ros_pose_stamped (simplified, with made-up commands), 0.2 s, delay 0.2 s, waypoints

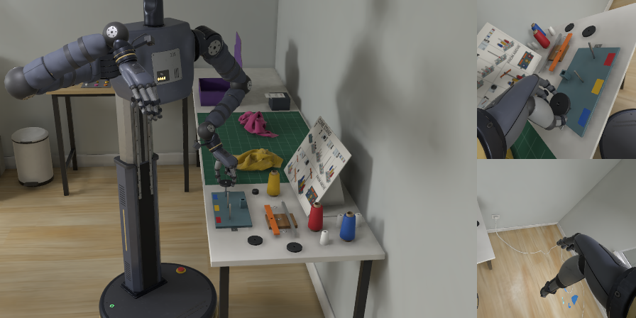R 439 -321 1359, 0 0 -100, 100 0 0, 96, tips 15 -12 123, 21 106 124, 4 106 125, -13 107 122, -28 104 102. L 220 204 862, 0 -1 -100, -96 -29 0, 32, tips 15 -15 124, 16 -79 126, 6 -45 63, -10 -43 56, -22 -42 51. Base. Camera 1683 -1169 1903, -65 64 -42, 69 72 2
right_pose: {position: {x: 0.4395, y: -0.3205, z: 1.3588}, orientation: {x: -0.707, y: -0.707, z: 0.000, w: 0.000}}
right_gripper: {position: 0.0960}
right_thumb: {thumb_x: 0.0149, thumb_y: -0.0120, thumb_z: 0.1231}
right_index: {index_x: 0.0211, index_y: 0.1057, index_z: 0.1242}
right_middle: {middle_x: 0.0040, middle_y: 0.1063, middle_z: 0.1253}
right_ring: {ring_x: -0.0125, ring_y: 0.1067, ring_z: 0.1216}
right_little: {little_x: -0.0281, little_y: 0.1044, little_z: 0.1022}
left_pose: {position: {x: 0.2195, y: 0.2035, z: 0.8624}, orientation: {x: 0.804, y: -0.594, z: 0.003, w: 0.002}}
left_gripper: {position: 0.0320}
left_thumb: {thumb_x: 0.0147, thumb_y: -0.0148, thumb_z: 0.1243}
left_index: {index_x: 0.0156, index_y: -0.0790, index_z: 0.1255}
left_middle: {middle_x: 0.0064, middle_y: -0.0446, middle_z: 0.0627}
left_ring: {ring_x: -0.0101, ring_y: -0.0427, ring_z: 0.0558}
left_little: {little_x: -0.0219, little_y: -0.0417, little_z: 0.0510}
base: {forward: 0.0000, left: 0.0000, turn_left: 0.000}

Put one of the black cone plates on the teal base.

right_pose: {position: {x: 0.4394, y: -0.3208, z: 1.3594}, orientation: {x: -0.707, y: -0.707, z: 0.000, w: 0.000}}
left_pose: {position: {x: 0.2195, y: 0.2035, z: 0.8174}, orientation: {x: 0.807, y: -0.590, z: 0.007, w: -0.001}}
left_gripper: {position: 0.0166}
left_thumb: {thumb_x: 0.0164, thumb_y: -0.0360, thumb_z: 0.1203}
left_index: {index_x: 0.0173, index_y: -0.0596, index_z: 0.1224}
left_middle: {middle_x: 0.0063, middle_y: -0.0446, middle_z: 0.0635}
left_ring: {ring_x: -0.0106, ring_y: -0.0421, ring_z: 0.0563}
left_little: {little_x: -0.0212, little_y: -0.0408, little_z: 0.0519}
base: {forward: 0.0001, left: 0.0000, turn_left: -0.001}
